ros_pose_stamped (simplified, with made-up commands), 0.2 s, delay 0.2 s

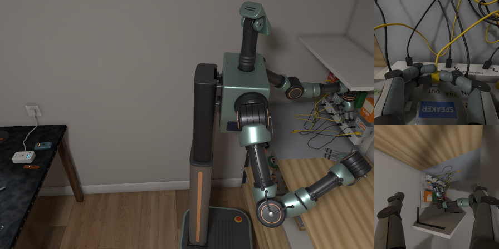R 475 -178 286, 30 76 -57, -93 36 0, 126, tips 0 -75 146, 12 74 147, -12 74 147. L 683 351 108, 13 2 -99, -16 99 0, 7, tips 0 12 129, 12 -9 130, -12 -15 130. Base. Camera -70 -1085 1096, -9 79 -60, 99 11 0
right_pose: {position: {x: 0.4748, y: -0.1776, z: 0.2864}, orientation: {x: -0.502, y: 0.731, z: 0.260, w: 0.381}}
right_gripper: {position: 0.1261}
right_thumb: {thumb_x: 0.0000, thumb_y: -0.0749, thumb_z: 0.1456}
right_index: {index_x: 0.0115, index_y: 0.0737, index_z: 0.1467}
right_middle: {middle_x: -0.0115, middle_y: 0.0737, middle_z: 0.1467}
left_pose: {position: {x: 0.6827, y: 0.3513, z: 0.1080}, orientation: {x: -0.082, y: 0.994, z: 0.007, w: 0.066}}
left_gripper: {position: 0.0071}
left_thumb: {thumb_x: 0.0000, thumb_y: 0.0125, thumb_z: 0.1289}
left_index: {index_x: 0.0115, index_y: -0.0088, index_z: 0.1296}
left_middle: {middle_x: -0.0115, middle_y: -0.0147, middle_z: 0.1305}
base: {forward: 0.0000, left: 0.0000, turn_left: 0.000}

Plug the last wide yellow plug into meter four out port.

right_pose: {position: {x: 0.4759, y: -0.1773, z: 0.2858}, orientation: {x: -0.502, y: 0.732, z: 0.260, w: 0.380}}
right_index: {index_x: 0.0115, index_y: 0.0736, index_z: 0.1468}
right_middle: {middle_x: -0.0115, middle_y: 0.0736, middle_z: 0.1468}
left_pose: {position: {x: 0.6910, y: 0.3528, z: 0.1121}, orientation: {x: -0.083, y: 0.994, z: 0.008, w: 0.069}}
left_gripper: {position: 0.0000}
left_thumb: {thumb_x: 0.0000, thumb_y: -0.0061, thumb_z: 0.1155}
left_index: {index_x: 0.0115, index_y: 0.0046, index_z: 0.1210}
left_middle: {middle_x: -0.0115, middle_y: 0.0026, middle_z: 0.1210}
